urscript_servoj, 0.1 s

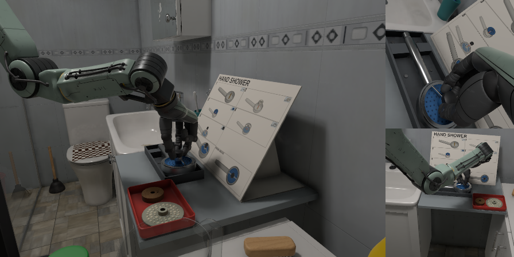R joints 11 28 71 36 -90 -75, 662 16 72, -1 0 -100, 38 92 0, 20, tips 19 35 148, 31 71 149, 8 77 150, -13 49 75. Torso joints 757. Base. Camera 826 -662 342, -16 95 -28, 99 16 -2
servoj([0.1858, 0.4821, 1.2379, 0.6277, -1.5758, -1.3122])
rq_move(212)
set_thumb([0.019, 0.035, 0.148])
set_index([0.031, 0.071, 0.149])
set_middle([0.008, 0.077, 0.150])
set_ring([-0.013, 0.049, 0.075])
set_torso([0.757])
set_base([0.000, 0.000, 0.0000])

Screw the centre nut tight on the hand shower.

servoj([0.1701, 0.3697, 1.4158, 0.5428, -1.4330, -0.9959])
rq_move(245)
set_thumb([0.022, 0.053, 0.142])
set_index([0.030, 0.062, 0.146])
set_middle([0.007, 0.066, 0.146])
set_ring([-0.013, 0.049, 0.073])
